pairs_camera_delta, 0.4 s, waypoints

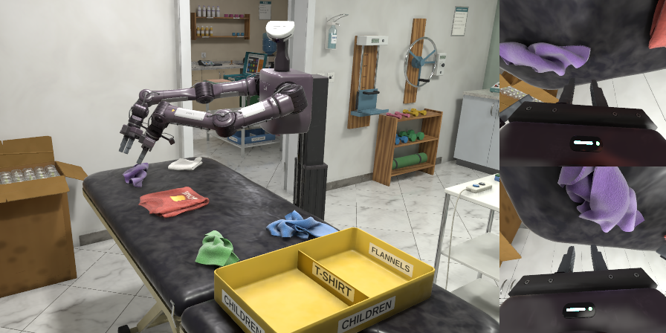R -607 -77 2171, -35 93 -11, 76 21 -62, 30. L -495 -29 2034, -49 84 23, 8 31 -95, 29. Base. Camera 1576, 2 -95 -31

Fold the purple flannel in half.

R: position x=+5 y=+66 z=+14 rotation rx=-0.4 ry=+9.0 rz=+3.2 | L: position x=-10 y=+70 z=+17 rotation rx=+0.0 ry=-4.8 rz=-1.6 | base forward=+0 left=+0 turn_left=+0.0
